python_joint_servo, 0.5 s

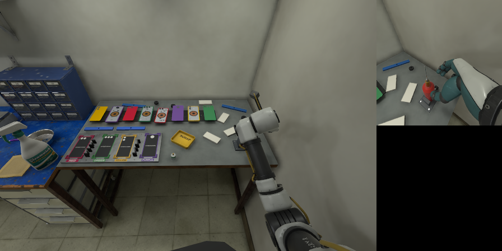R joints 20 22 100 -14 -85 91, 539 -448 184, 54 3 -84, 10 -99 3, 53, tips 15 13 124, 24 81 125, 6 81 125, -10 40 66, -22 39 60. Torso joints 375. Base. Head -13 42. Camera 84 -23 682, 71 -16 -69, -22 -98 0
arm.servo_j([0.350, 0.391, 1.748, -0.239, -1.483, 1.590])
arm.gripper.move(0.053)
arm.move_thumb(0.015, 0.013, 0.124)
arm.move_index(0.024, 0.081, 0.125)
arm.move_middle(0.006, 0.081, 0.125)
arm.move_ring(-0.010, 0.040, 0.066)
arm.move_little(-0.022, 0.039, 0.060)
torso.move(0.375)
base.move(0.000, 0.000, 0.000)
head.move(-0.222, 0.733)

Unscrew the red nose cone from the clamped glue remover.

arm.servo_j([0.375, 0.399, 1.731, -0.212, -1.491, 1.602])
arm.move_index(0.023, 0.081, 0.125)
arm.move_middle(0.006, 0.082, 0.125)
arm.move_ring(-0.010, 0.040, 0.067)
arm.move_little(-0.021, 0.039, 0.060)
